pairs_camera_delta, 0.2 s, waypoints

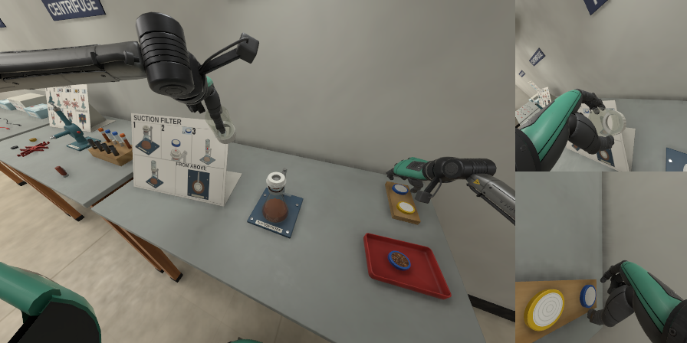R 515 43 612, 46 49 74, -49 -55 68, 39, tips 15 10 124, 15 84 125, 6 43 74, -10 41 66, -21 39 60. L -96 -129 422, 15 47 87, 32 81 -49, 52, tips 16 -13 125, 24 -80 125, 6 -81 126, -10 -42 56, -22 -42 51. Base. Camera 502, -4 -76 -64

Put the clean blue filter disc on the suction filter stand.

R: position x=+2 y=+4 z=+1 grip=-3 thumb thumb_x=+0 thumb_y=+1 thumb_z=+0 index index_x=+0 index_y=-2 index_z=+0 middle middle_x=+0 middle_y=+0 middle_z=+0 ring ring_x=+0 ring_y=+0 ring_z=-1 little little_x=-1 little_y=+0 little_z=+0 | L: position x=+0 y=+0 z=+0 grip=-15 thumb thumb_x=+2 thumb_y=-29 thumb_z=-6 index index_x=-2 index_y=+16 index_z=-3 middle middle_x=-1 middle_y=+17 middle_z=-5 ring ring_x=+0 ring_y=+0 ring_z=+0 little little_x=+1 little_y=+1 little_z=+1 | base forward=+0 left=+0 turn_left=+0.0
